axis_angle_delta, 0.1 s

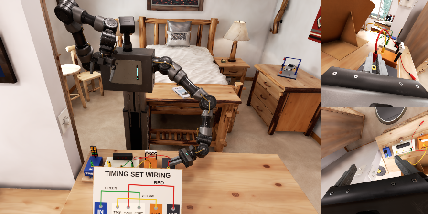R 332 -93 1380, 6 -28 -96, 13 95 -28, 110. L 530 332 932, 40 -90 -16, -92 -40 0, 12. Base. Camera 1357 320 1796, -86 -6 -51, -8 100 2

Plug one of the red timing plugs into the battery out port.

right position: 0.0 0.0 0.0
left position: 0.0 0.0 0.0; gripper: 0.0
base: 0.0 0.0 0.0
